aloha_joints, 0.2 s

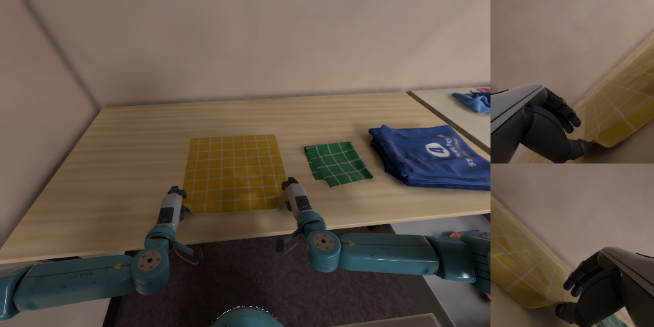R joints 40 48 -86 120 -42 -75 100, 468 -174 811, 62 0 -79, 79 0 62, 22, tips 15 28 124, 21 65 126, 4 65 125. L joints 48 45 -95 121 -39 -81 102, 464 156 818, 61 0 -79, -79 0 -61, 22, tips 15 -28 125, 21 -65 125, 4 -66 125. Torso joints 278. Base. Head -6 49. Camera 158 -8 1330, 66 -7 -75, -10 -99 0
[0.839, 0.788, -1.659, 2.117, -0.688, -1.422, 1.773, 0.23, 0.015, -0.028, 0.125, 0.021, -0.065, 0.125, 0.004, -0.066, 0.125, 0.704, 0.836, -1.506, 2.097, -0.737, -1.306, 1.742, 0.23, 0.015, 0.028, 0.124, 0.021, 0.065, 0.126, 0.004, 0.065, 0.125, 0.278, 0.000, 0.000, 0.000, -0.100, 0.849]

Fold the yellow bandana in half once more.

[0.844, 0.799, -1.655, 2.143, -0.664, -1.427, 1.756, 0.26, 0.015, -0.026, 0.125, 0.021, -0.068, 0.125, 0.004, -0.068, 0.125, 0.708, 0.850, -1.501, 2.123, -0.710, -1.308, 1.728, 0.26, 0.015, 0.026, 0.124, 0.021, 0.067, 0.126, 0.004, 0.067, 0.125, 0.278, 0.000, 0.000, 0.000, -0.101, 0.849]
